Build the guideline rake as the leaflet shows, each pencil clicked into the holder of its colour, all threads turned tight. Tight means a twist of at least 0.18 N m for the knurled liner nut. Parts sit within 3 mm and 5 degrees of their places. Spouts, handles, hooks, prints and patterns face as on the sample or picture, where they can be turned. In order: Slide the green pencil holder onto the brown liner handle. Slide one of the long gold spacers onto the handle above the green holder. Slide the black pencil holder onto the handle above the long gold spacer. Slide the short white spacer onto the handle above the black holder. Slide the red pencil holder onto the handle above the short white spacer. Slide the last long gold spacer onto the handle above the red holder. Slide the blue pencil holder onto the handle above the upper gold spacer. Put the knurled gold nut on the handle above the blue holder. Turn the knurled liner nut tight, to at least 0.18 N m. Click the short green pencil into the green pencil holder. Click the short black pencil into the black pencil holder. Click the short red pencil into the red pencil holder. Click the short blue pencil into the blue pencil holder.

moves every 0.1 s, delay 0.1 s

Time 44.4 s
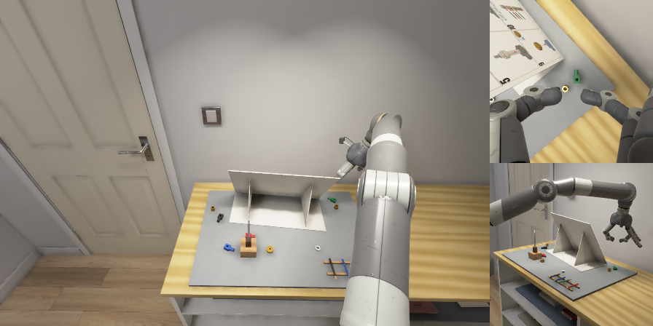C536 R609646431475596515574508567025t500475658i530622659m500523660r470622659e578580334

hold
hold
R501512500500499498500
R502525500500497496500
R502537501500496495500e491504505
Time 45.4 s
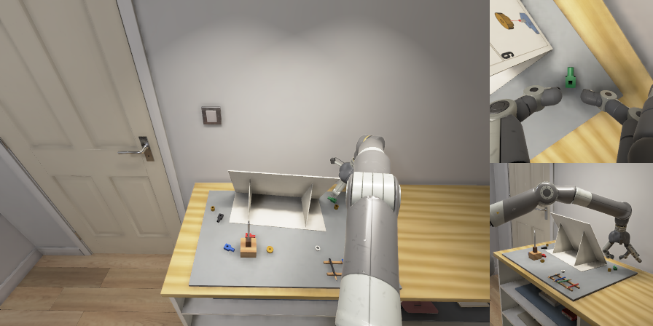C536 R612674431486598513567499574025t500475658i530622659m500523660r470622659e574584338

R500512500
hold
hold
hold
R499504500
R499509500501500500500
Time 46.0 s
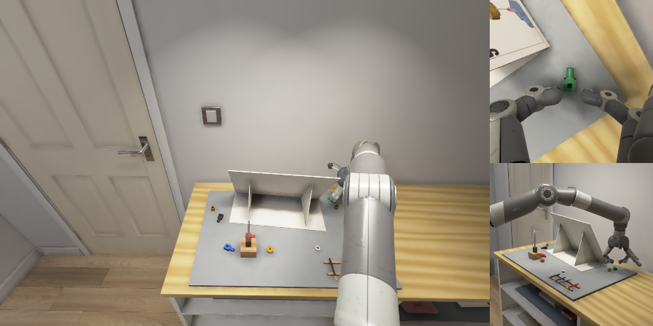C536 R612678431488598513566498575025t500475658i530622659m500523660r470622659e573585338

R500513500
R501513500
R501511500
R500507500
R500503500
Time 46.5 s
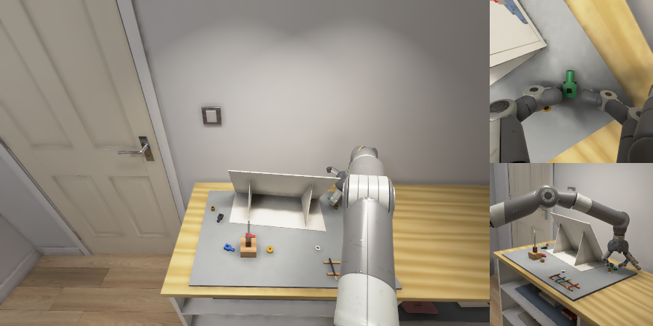C536 R612684431488598513566498575025t500475658i530622659m500523660r470622659e574587339

R500501500
hold
hold
R500500500t500504500i500502498m500496500r500503498
R500501500499500499500t500505500m500495500
Rm500495500
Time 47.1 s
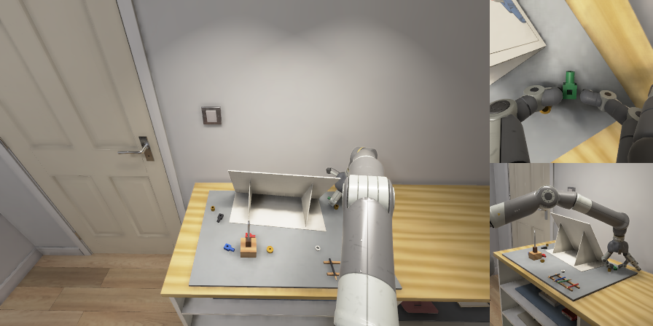C536 R612685431489598513566498575020t500477658i530622660m500521660r470623658e573588339

R500501500500500500500t500504500i500503497m500495500
R500500499t500503500m500495500
Rt500500499m500495500
Rm500498499
Rt500502498i500501499m500496497r500495504
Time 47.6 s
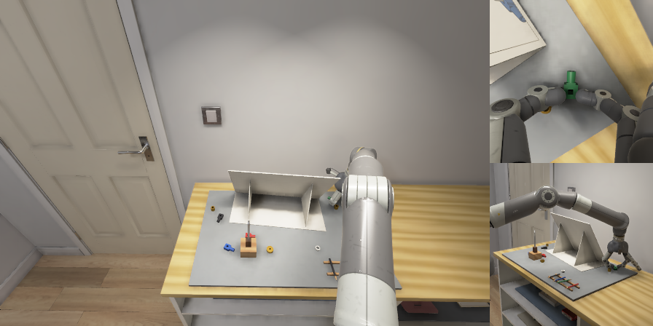C536 R612685431489598513566498575013t500479658i530621661m500516661r470625657e574588339

R500498500i500497503r500493506
R500494500t500504499i500494504m500495498r500492506
R500490500i500494504r500492506
R500488500t500504498i500494504r500492506
R500486500i500492505r500492505
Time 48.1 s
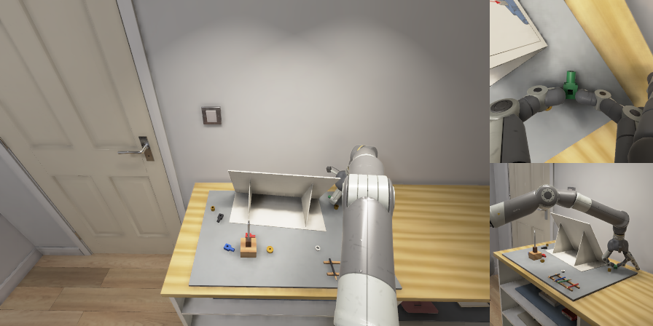C536 R612681431489598513566498575013t500480658i530613666m500516660r470614665e573586339

R500486500i500492505r500492505
R500491500i500492505r500492505
Ri500493504m500495497r500494504
Ri500494503r500494504
hold
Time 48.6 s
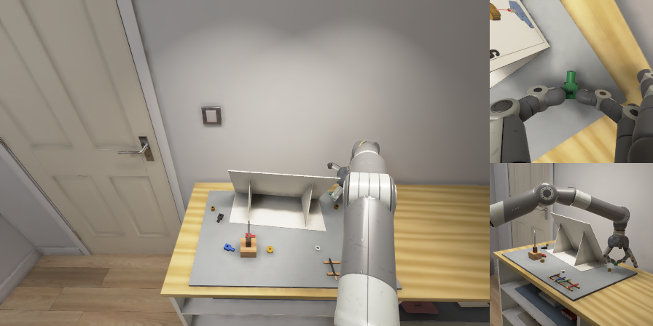C536 R612677431489598513566498575013t500480658i530602673m500516660r470603672e573585338

R500499499
R502491492500498500500
R503482484500496500500
R506476472500491500500
R507477463500485500500
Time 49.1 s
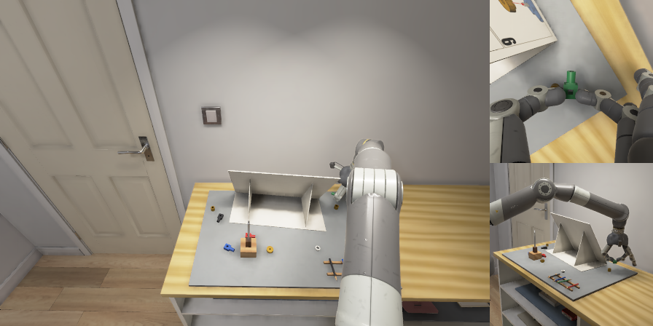C536 R613671424488598513560497580013t500480658i530600674m500516660r470601674e573576334

R508477455499481500500
R507476451499479500500
R506476449499479500500
R503477449499479501500
R501478449499478501500
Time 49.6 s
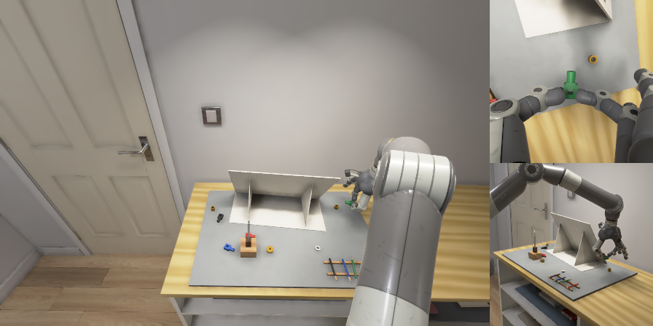C536 R616658398484598508527496596013t500480658i530600674m500516660r470600674e574555317

R498477449499478500500
R493476450498479500500
R486476452498479500500
R478478456498479500500
R468479461499478501500
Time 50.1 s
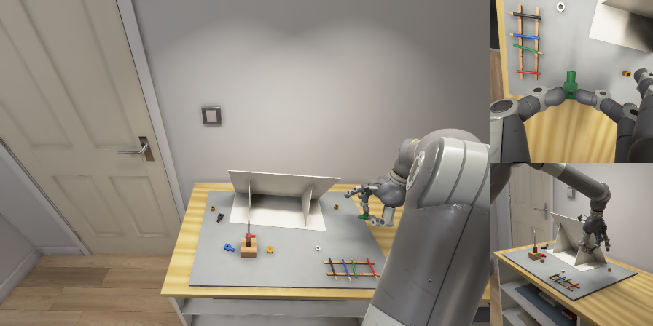C536 R610646371483599501486497599013t500480658i530600674m500516660r470600674e568539297

R459481469499478501500
R452484477498479500500
R447488485498479500500
R445491491498478500500
R444493496499478501500
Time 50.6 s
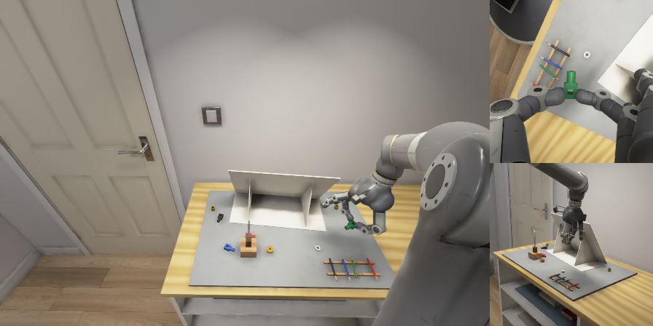C536 R585638359485599494448498585013t500480658i530600674m500516660r470600674e557530282

R443494500499479501500
R443495503499479500500
R444497504499479500500t500503499i500501500
R444498505499479501500t500502499i500504498m500497498r500503498
R444498506500479501500i500506497r500506496
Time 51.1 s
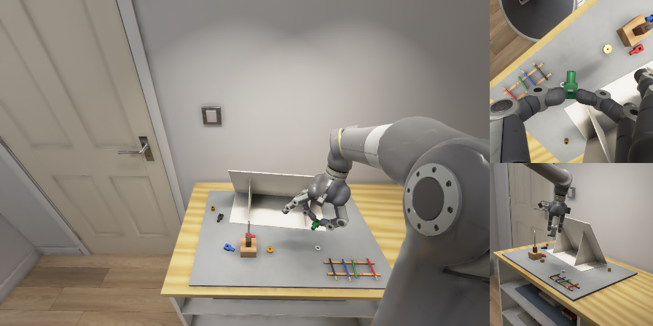C536 R554636360489598487418498558013t500479658i530601673m500516660r470601674e550529279

R444498507500479501500i500507496r500507496
R444499508500479501500r500506496
R445500509500479500500i500504497r500504498
R446500509500480500500
R450500508500482501500
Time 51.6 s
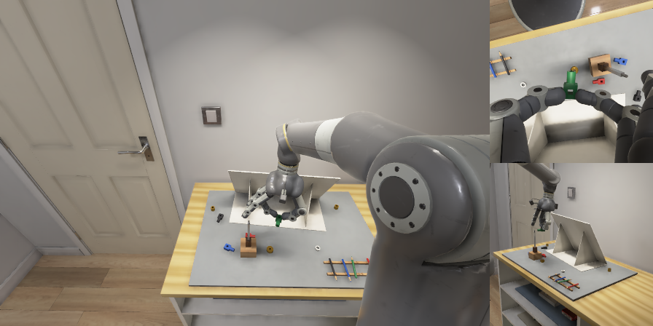C536 R523635364495598483402499521013t500479658i530609669m500516660r470609669e544531286

R457501508500484501500
R468502506500487500500
R477502504500491500500
R488501502i500501500m500497499r500501499
R496500501501499501500
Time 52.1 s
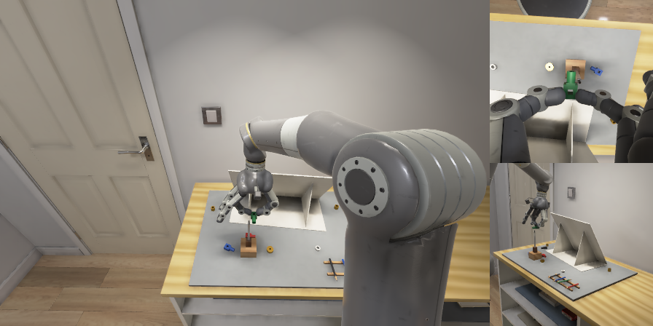C536 R507636367499598482400499500013t500479658i530610668m500516660r470610669e541534293

hold
hold
hold
hold
R501500500
hold
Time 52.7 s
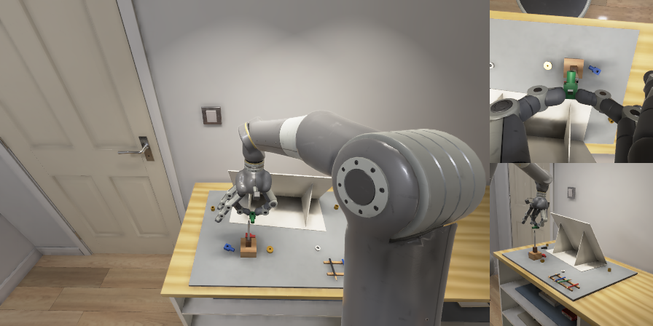C536 R507636367498598483400498500013t500479658i530611668m500516660r470610668e541534293

R501500499
hold
R500500500
hold
R498500499
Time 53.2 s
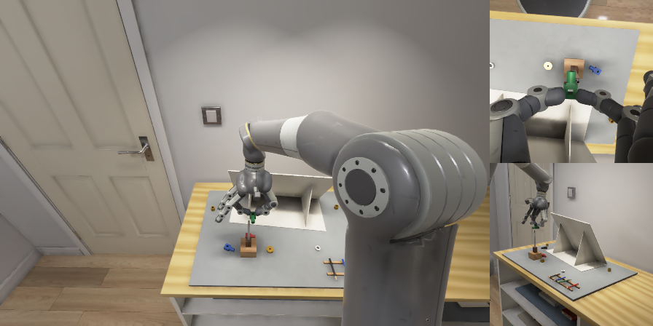C536 R507636367498598483400498500013t500479658i530611668m500516660r470610668e541533293

R494500496500499500500
R492501495
R493503496499499500500
R496504497
R498505499
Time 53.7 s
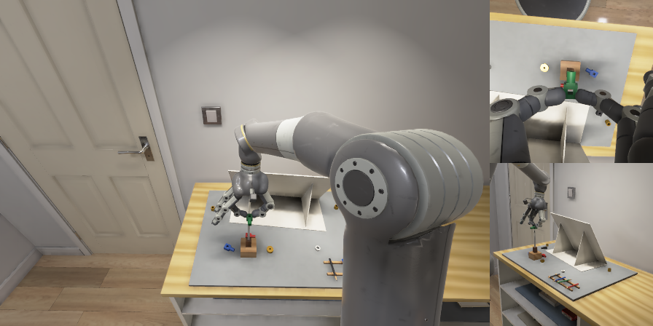C536 R504637365499598482400498499013t500479658i530611668m500516660r470610668e540534293

R499505499
R500505500
R501506500
R501506500
R500506500
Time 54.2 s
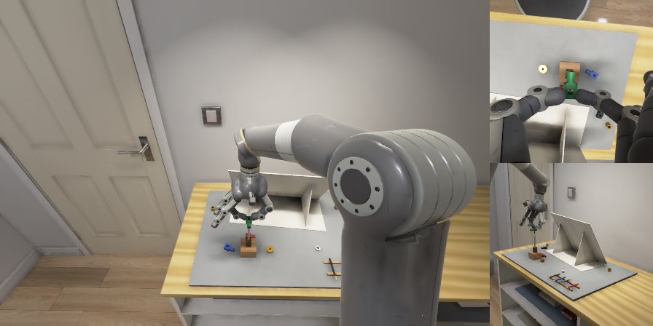C536 R504640365498598482400498499013t500479658i530611668m500516660r470610668e540534294

R500507500
R500508500
R500509500
R500511500
R500515500
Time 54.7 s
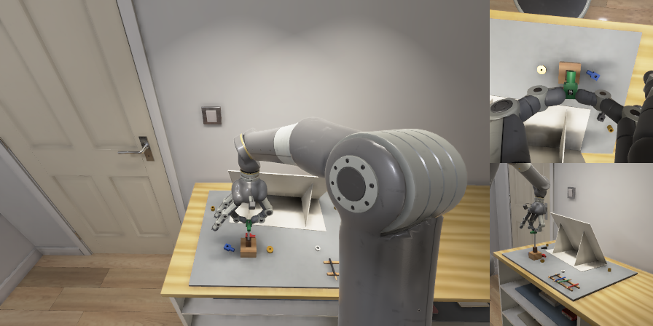C536 R504645365499598482400498499013t500479658i530611668m500516660r470610668e540535296

R500520500
R500526500
R500529500e496506510
R500529500
R500525500
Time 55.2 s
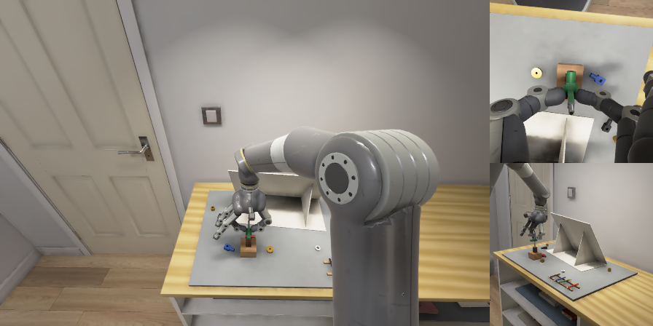C536 R504659365499598482400498499013t500479658i530611668m500516660r470610668e539538302

R501519499t500503498i500499500m500496498r500499501
R500511500i500499501m500497499
R500506500
R500504500
Rt500502499i500500499m500496498
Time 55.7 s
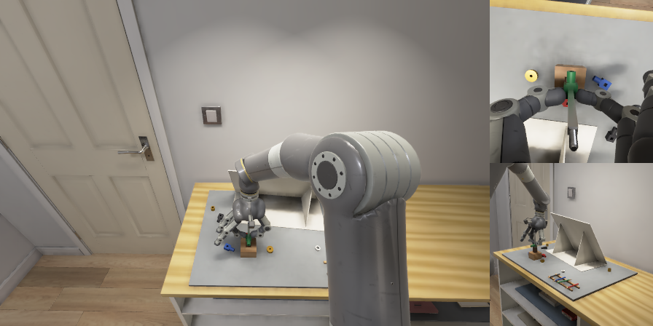C536 R504666365498598482400498499013t500480658i530610669m500516661r470610669e538540305

Ri500502499r500501499
Ri500501499
hold
Rt500501499m500498499
R500501500t500500499m500500501r500499501
Rt500498500m500502500
Rt500497500m500503500
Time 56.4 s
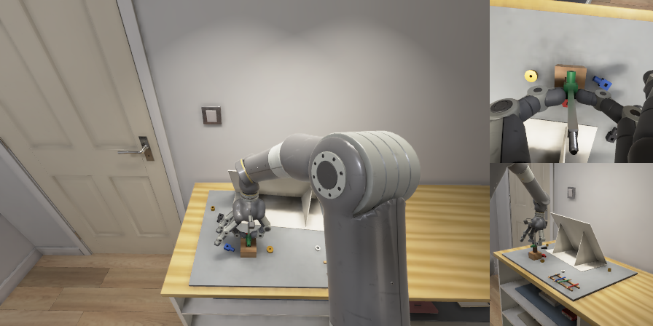C536 R504666365498598482400498499013t500479658i530610668m500516661r470610668e538540305

R500497504501498500500t500496500m500505500
R500491512502496500500i500507496m500505500r500507495
R495490523502494500500i500510493r500511492
R488495532503491500500i500511492r500512491
R476504531504489501500i500507494m500501499r500508493
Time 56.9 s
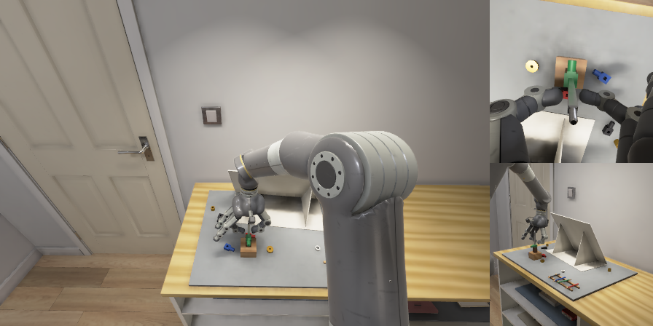C536 R502663373500599484400498491023t500476657i530618663m500522661r470617663e537543309

R462510521504489501500i500504496r500505496
R455513515505489501500i500503497r500503497
R453514518505488501500i500505496
R457513525505488502500i500503497
R464510534505488502500i500504496r500504496
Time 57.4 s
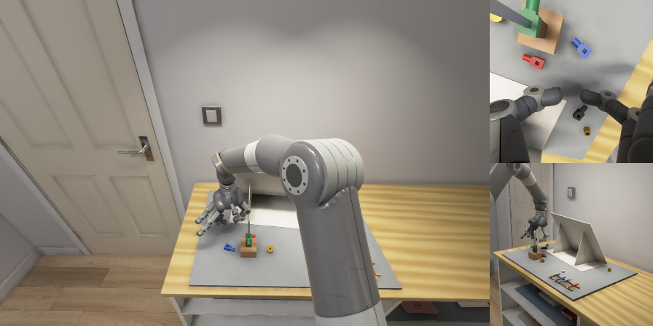C536 R481669385501600492405498469024t500475658i530622659m500523660r470622660e527554320

R470508540505488502500i500502498
R473507544505488502500
R478508543504491502500r500503497
R482507540
R487508533r500503497
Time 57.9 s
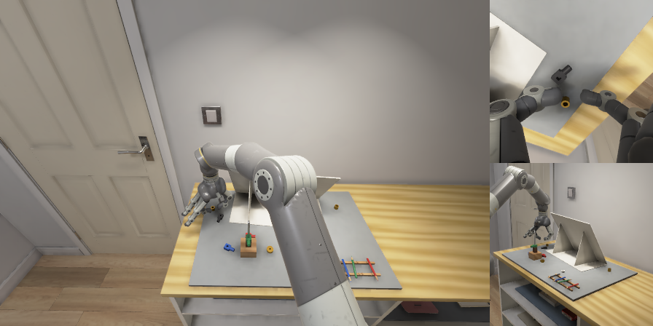C536 R466673407499600498413498451024t500475658i530625657m500523660r470621660e518573333

R491510523
R495508514
Rr500503497
R500500501
hold
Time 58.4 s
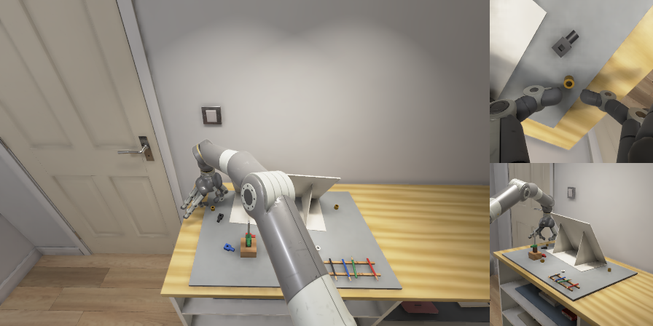C536 R462676416499600499413498451024t500475658i530625657m500523660r470620661e514582336

Rr500503497
R500502500
R501506500r500503497
R501510500r500503497
R500513500r500503497
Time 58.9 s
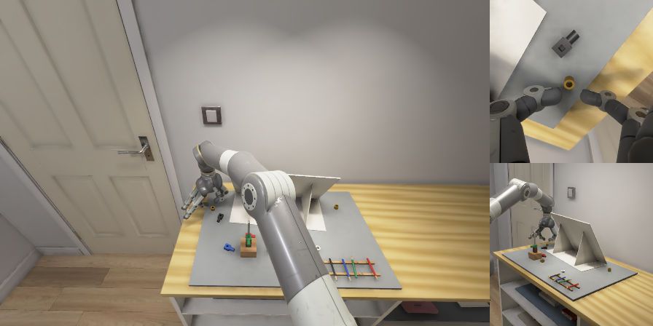C536 R462678416498600499413498451024t500475658i530625657m500523660r470618663e514583337

R500512500r500503497
R500509500
R500505501r500505496
R500502500
Rr500505496
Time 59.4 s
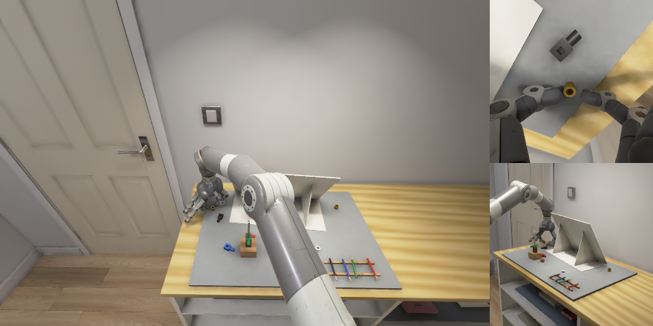C536 R462683417498600499413498451024t500475658i530625657m500523660r470617663e514585338

Rr500505496
Rr500504496
R501501500t500505500m500495500
Rr500503497
R500501500500500501500
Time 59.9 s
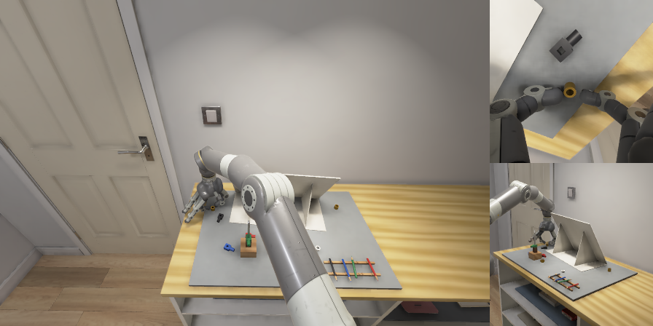C536 R463684416498600499413498451018t500478658i530625657m500519660r470621661e514585338

Rt500503500m500495500
Rt500503500m500495500
Rt500503500m500495500
Rt500504500m500495500
Rt500500499i500499501m500498499
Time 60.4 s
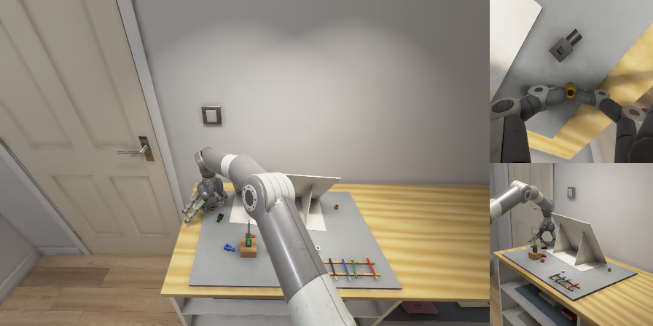C536 R462684417497600499413497451010t500481659i530625657m500515661r470621661e514584338

R500499500t500502498i500494505m500495497r500501499
R500497500i500493506r500496503
R500492500t500504498i500492506m500494497r500494505
R501488500i500492506r500495504
R500487500i500492506r500498502
R500486500i500492505r500498501
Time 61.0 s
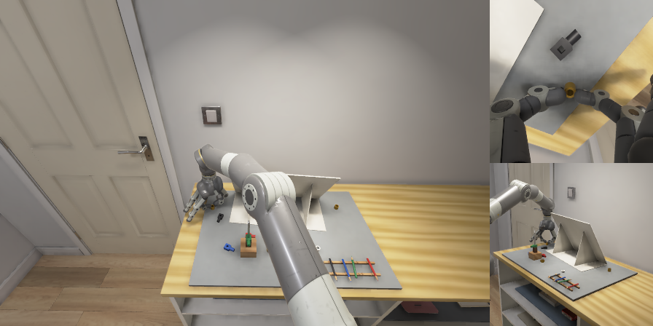C536 R462680416497600499413497451010t500480658i530615665m500514660r470613667e514582337

R500489500i500492505
R500494500i500492505r500497502
Ri500493504r500495503
Ri500494503r500495503
hold
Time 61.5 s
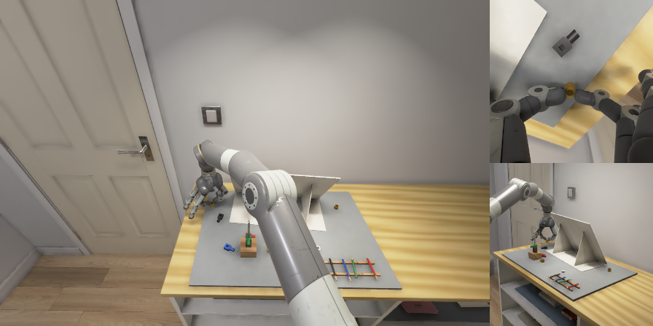C536 R462676416498600499413497451010t500480658i530603672m500514660r470608670e514581336

R501494497i500498501r500496502
R501485493
R501474487r500496502
R501468479500502500500r500496502
R504465473500505499500
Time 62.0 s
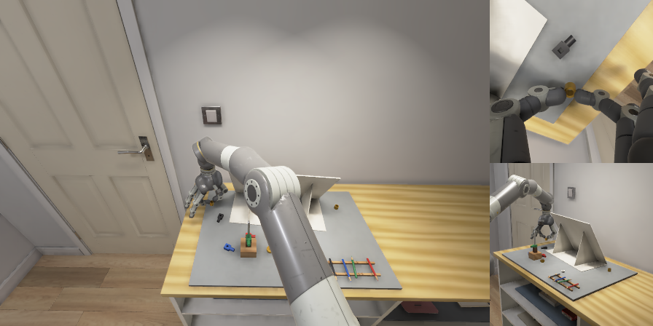C536 R463668412497600499412497452010t500480658i530600673m500514660r470603673e517572331

R507463468500508499500
R511462467499510500500
R517464466499511500500
R523468466499511500500
R528473466499511499500
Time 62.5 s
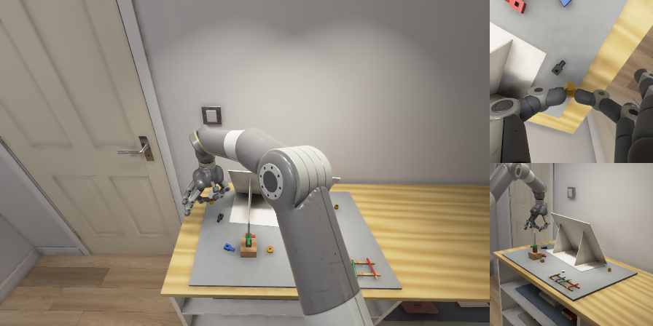C536 R468649395497600501406498467010t500480658i530600674m500514660r470600674e525549314

R533477468499511499500
R537482468498510500500
R540485469498510500500
R541487469499511499500
R538490471499511499500
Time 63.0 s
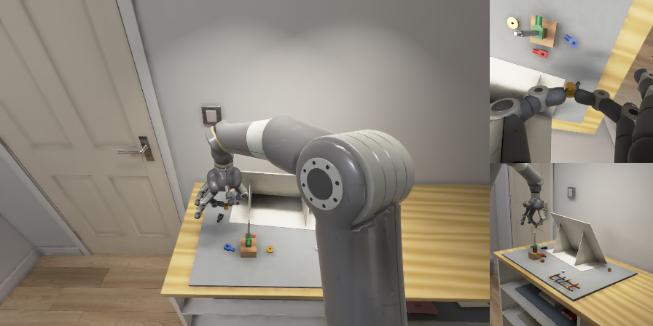C536 R488638377498600501401498486010t500480658i530600674m500514660r470600674e535534293

R534493474499509499500
R529496479499507499500
R523498484499506500500
R514499491499504500500
R506500497
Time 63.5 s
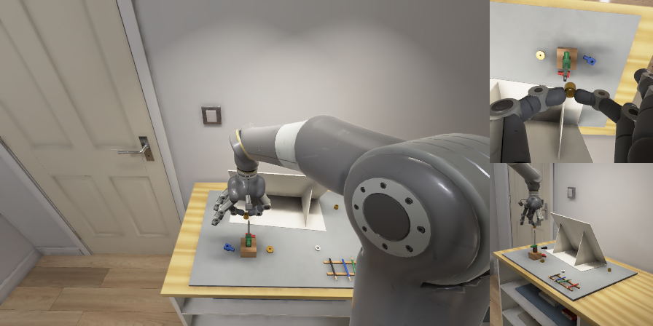C536 R503635365498600501400498501010t500480658i530600674m500514660r470600674e540529280

hold
hold
hold
R500503500
R500505500
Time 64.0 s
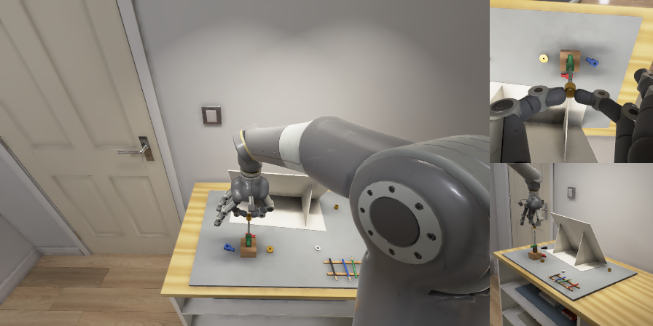C536 R504635365498600500400498501010t500480658i530600674m500514660r470600674e540529280

R500506500
R500506500
R500507500
R500508500
R500508500
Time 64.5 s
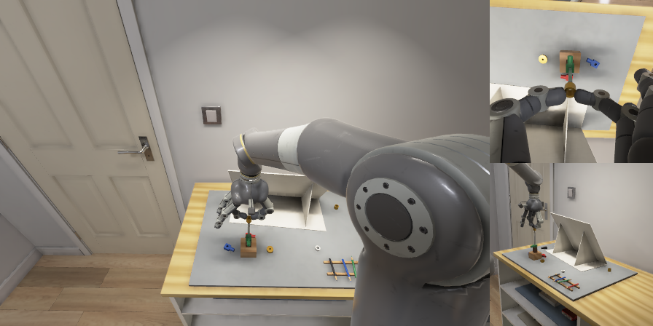C536 R504639365498600500400498501010t500480658i530600674m500514660r470600674e539530282

R500508500
R500510500
R500512500
R500515500
R500520500
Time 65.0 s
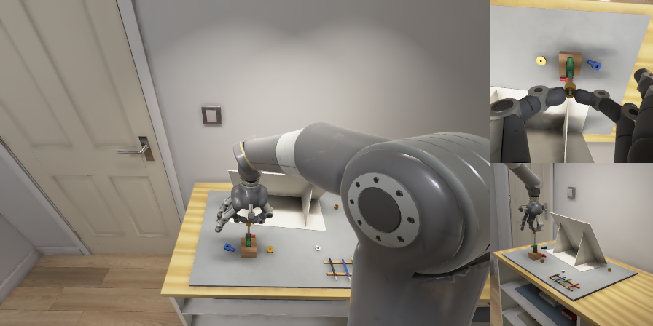C536 R504645365498600500400498501010t500480658i530600674m500514660r470600674e539530285

R501527500
R501531500
R500526499
R500517500
R500510499
